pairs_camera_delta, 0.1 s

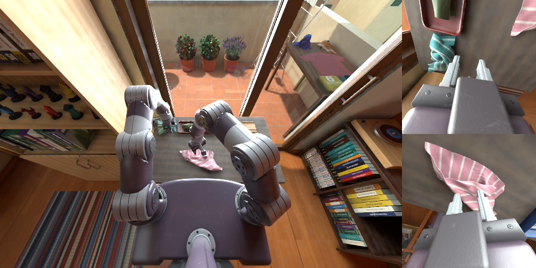R -23 107 874, -1 54 84, 81 -49 32, 36. L -210 -36 929, -1 45 89, 0 89 -45, 39. Base. Head 0 57. Camera 899, 0 -54 -84

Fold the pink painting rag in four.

R: position x=+31 y=-4 z=-8 rotation rx=+0.0 ry=-3.8 rz=-7.0 | L: position x=+0 y=+0 z=+0 rotation rx=+0.0 ry=-0.1 rz=+0.0 | base forward=+0 left=+0 turn_left=+0.0 | head pan=-0.1 tilt=+0.0
